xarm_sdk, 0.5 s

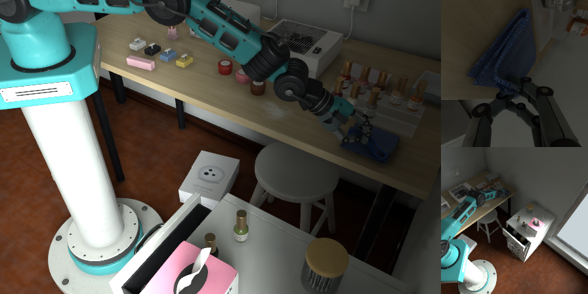R 763 -360 806, 75 -28 -60, 66 24 71, 2, tips 0 -6 122, 19 1 122, 0 11 125, -19 -9 117. Camera 325 -959 1389, 12 73 -68, 98 -18 -2
arm.set_servo_cartesian([763.4, -359.8, 805.6, 130.2, 21.5, 86.5])
arm.set_gripper_position(17)
arm.move_thumb(0.0, -5.8, 122.2)
arm.move_index(19.3, 0.9, 122.4)
arm.move_middle(0.0, 11.1, 125.0)
arm.move_ring(-19.3, -8.6, 117.2)

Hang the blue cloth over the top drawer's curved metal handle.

arm.set_servo_cartesian([772.8, -347.1, 880.3, 130.9, 20.3, 85.8])
arm.set_gripper_position(0)
arm.move_thumb(0.0, 18.5, 106.1)
arm.move_index(19.3, -9.7, 116.7)
arm.move_middle(0.0, -9.4, 116.0)
arm.move_ring(-19.3, -9.5, 117.3)
